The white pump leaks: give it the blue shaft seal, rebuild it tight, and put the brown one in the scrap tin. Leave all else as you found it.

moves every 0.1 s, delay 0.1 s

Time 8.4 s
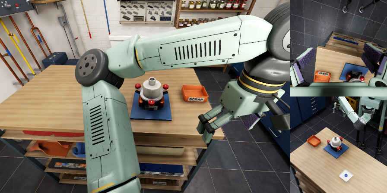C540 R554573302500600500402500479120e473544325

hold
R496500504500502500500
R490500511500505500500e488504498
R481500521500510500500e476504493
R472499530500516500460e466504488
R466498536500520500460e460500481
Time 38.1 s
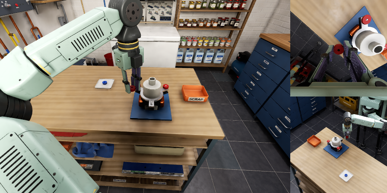C540 R486576352500600500579500561026e427546292

R470531502500550500500e485510481
R472532502500550501500e486513483
R472534502501551500500e487515484
R474535502501550500500e488517486
R475536502500545500500e490513486
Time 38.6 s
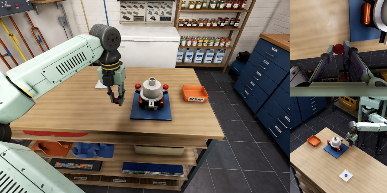C540 R470593354500600500596500472025e419553282

R478535501500539500500e491515488
R484532501500527500500
R491526500501514500500
R496518500500505501500
R498509500500501501516
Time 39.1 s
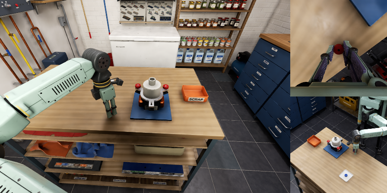C540 R460611354501600500564500423025e414562277

R500504500500500500500
hold
hold
hold
hold
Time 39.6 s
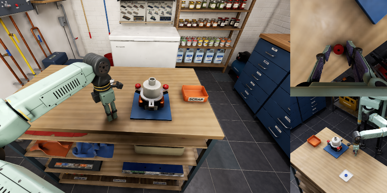C540 R460613354500600500563500422042e414563277

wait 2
R500492501
R502482501500502500500
R507475501500509500500
R511473503500518500490
R515473505500531500500e509480509
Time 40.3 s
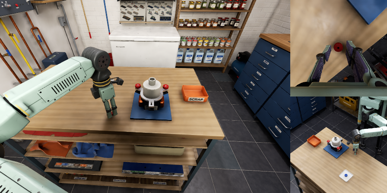C540 R461607354500600500559500419042e415560278

R518474505500542500500e511480512
R519473505500548500500
R519475505500549500500e510494517
R520476505500551500500e512486514
R520476505500550500500e513487515
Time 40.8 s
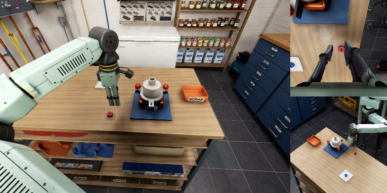C540 R470592357500600500487500401032e420553285

R521476506500551500500
R522477506500551500500e514492518
R522477506500551500500e516486515
R522477506500551500500e516491517
R523478507500551500500e517497521
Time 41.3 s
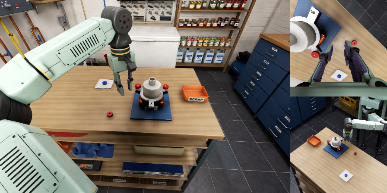C540 R481580360500600500412500452032e428547293

R523480507500550500500e518490516
R524481506500549500500e518489515
R523485505501544500500e517496517
R516495504501532500500
R507502503500519500500
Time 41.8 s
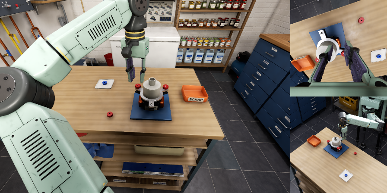C540 R494569364500600500408500539032e437544303

R501502501500509500500
R500501500
hold
hold
B501500500
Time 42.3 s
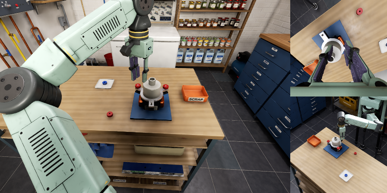C540 R496570364500600500417500555032e438545305

B510500500
B525500500
B538500501
B541500501
B533500500
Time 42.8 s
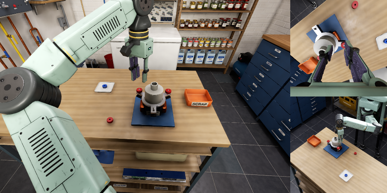C540 R496570364500600500416500555032e439545302

B516500500
hold
hold
hold
hold
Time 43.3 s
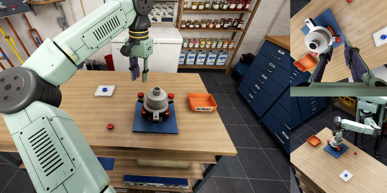C540 R496570364500600500416500555032e438545305

hold
hold
R501508500500502500500
R502517500500504500500
R501523500500505500500
R500525500500504500500
